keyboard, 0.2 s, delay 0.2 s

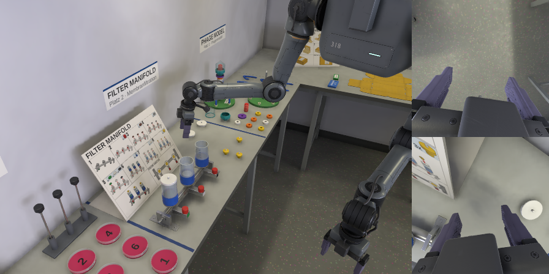R -104 785 1218, -16 99 -3, -22 -1 98, 71. L 411 843 564, 0 100 0, -65 0 76, 94. Base. Camera 904, 0 56 83, 100 0 0

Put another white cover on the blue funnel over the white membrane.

R> d3 f17 w41 k1 e2
